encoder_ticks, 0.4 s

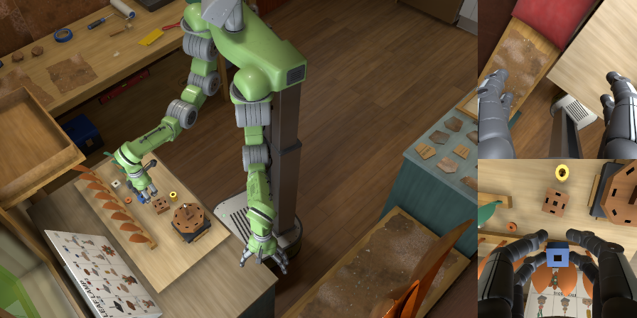R joints -32 9 57 46 57 -145 -23, 500 63 186, 1 -1 -100, -39 92 -2, 23, tips 18 -20 147, 18 20 146, -18 22 147, -18 -22 147. L joints 65 -42 84 73 133 131 -153, 236 535 189, 8 18 -98, 77 -64 -5, 126, tips 18 74 147, 18 -74 147, -18 -74 147, -18 74 147. Torso joints 825. Base. Camera 502 1039 1540, -23 -56 -80, -88 46 -6
1681,2150,2697,2567,2694,398,1783,23,18,-20,147,18,20,146,-18,22,147,-18,-22,147,2791,1573,3008,2878,3556,3536,308,126,18,74,147,18,-74,147,-18,-74,147,-18,74,147,825,0,0,2048

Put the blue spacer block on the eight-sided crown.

1549,2108,2844,2475,2731,357,2023,24,18,-20,147,18,20,147,-18,15,145,-18,-15,145,2791,1572,3008,2880,3556,3535,308,126,18,74,147,18,-74,147,-18,-74,147,-18,74,147,825,0,0,2048
